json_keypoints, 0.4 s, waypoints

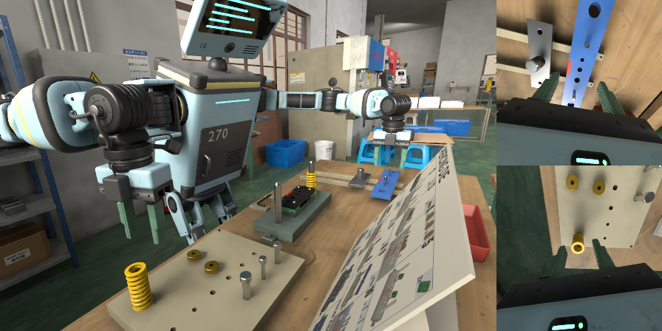R 394 -493 157, 0 0 -100, 94 34 0, 48. L 586 333 97, 0 0 -100, 100 9 0, 72. Base. Camera 784 -653 377, -64 71 -28, 75 66 -6
{"right": {"points": [393.8, -492.7, 276.7, 361.5, -504.3, 156.7, 425.5, -480.8, 156.6]}, "left": {"points": [586.4, 332.7, 217.4, 632.1, 337.0, 97.4, 540.5, 328.9, 97.4]}, "base": [0.0, 0.0, 0.000]}

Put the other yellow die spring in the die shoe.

{"right": {"points": [394.0, -519.6, 249.3, 361.9, -531.8, 129.4, 426.0, -508.4, 129.2]}, "left": {"points": [586.6, 332.7, 217.2, 632.3, 337.1, 97.2, 540.7, 329.0, 97.3]}}
